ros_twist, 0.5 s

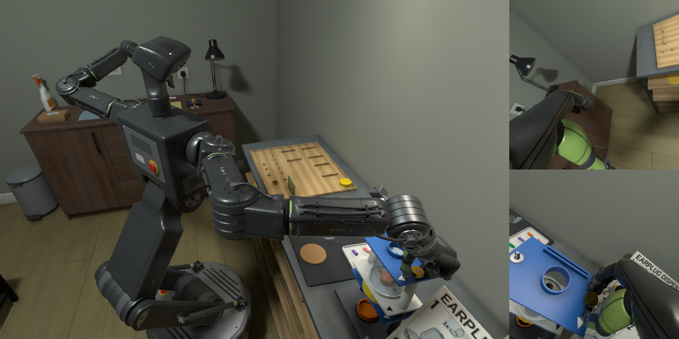R 117 -770 274, 1 3 -100, 81 -58 -1, 32, tips 14 23 124, 24 70 125, 6 71 125, -10 40 66, -21 40 59. L 311 482 386, 0 0 -100, -100 0 0, 96, tips 15 12 123, 21 -106 124, 4 -106 125, -13 -107 122, -28 -104 102. Base. Camera -415 -793 815, 61 57 -55, 67 -74 -3

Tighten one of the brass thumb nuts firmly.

right_twist: {linear: {x: 0.001, y: -0.002, z: -0.001}, angular: {x: 0.00, y: -0.03, z: 1.27}}
right_gripper: {position: 0.033}
right_thumb: {thumb_x: 0.000, thumb_y: 0.000, thumb_z: 0.000}
right_index: {index_x: 0.000, index_y: 0.000, index_z: 0.000}
right_middle: {middle_x: 0.000, middle_y: 0.000, middle_z: 0.000}
right_ring: {ring_x: 0.000, ring_y: 0.000, ring_z: 0.000}
right_little: {little_x: -0.001, little_y: -0.002, little_z: 0.002}
left_twist: {linear: {x: 0.002, y: -0.002, z: 0.000}, angular: {x: 0.00, y: 0.00, z: 0.00}}
left_gripper: {position: 0.096}
left_thumb: {thumb_x: 0.000, thumb_y: 0.000, thumb_z: 0.000}
left_index: {index_x: 0.000, index_y: 0.000, index_z: 0.000}
left_middle: {middle_x: 0.000, middle_y: 0.000, middle_z: 0.000}
left_ring: {ring_x: 0.000, ring_y: 0.000, ring_z: 0.000}
left_little: {little_x: 0.000, little_y: 0.000, little_z: 0.000}
cmd_vel: {linear: {x: 0.000, y: 0.000}, angular: {z: 0.000}}
